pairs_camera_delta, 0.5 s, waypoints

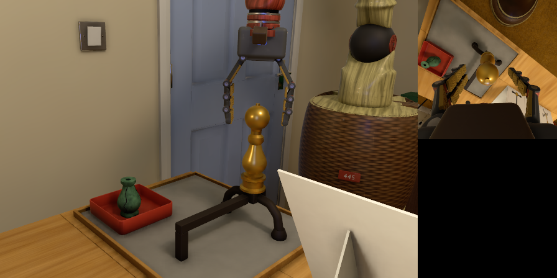R 99 -45 768, -3 96 29, 99 7 -14, 100. Camera 428, 3 -96 -29

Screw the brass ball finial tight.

position x=+9 y=-59 z=-9 rotation rx=-2.8 ry=-0.8 rz=+2.5
